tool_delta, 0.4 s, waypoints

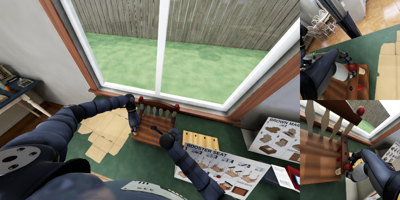R 140 699 259, 0 100 2, 68 -1 73, 23, tips 14 29 124, 24 67 125, 6 67 125, -10 43 56, -22 42 51. L -120 699 336, 1 100 1, -28 0 96, 24, tips 16 -28 125, 24 -66 125, 6 -67 125, -10 -43 57, -22 -42 51. Base. Head 14 49. Camera 877, 0 76 65, 100 0 0

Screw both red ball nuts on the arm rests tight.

R500500500501499434505t500497500i500503500m500502500r500500500l501499500 L500498500500501435506t500503500i500497500m500497500r500500501l500500500 B500500500 E500500
